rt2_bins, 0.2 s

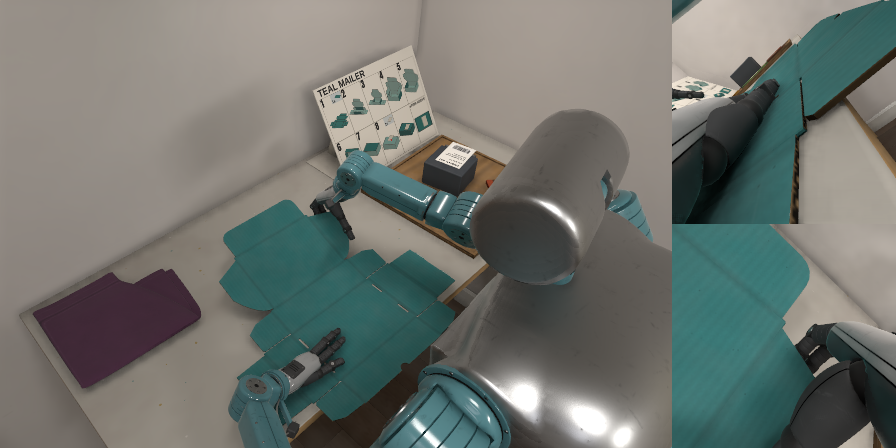R 647 -231 877, -19 3 -98, 97 -15 -19, 96, tips 17 -31 114, 23 81 105, 5 84 111. L 418 68 763, 4 -38 -92, -10 92 -38, 33, tips 56 -105 72, 27 -148 91, 5 -159 95. Base. Camera -54 513 1818, 50 -54 -67, -73 -68 0

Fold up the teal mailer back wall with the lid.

0 128 128 128 128 128 128 0 128 128 128 128 128 128 128 128 128 128 128 127 128 128 128 207 128 128 128 128 129 128 128 132 132 128 128 128
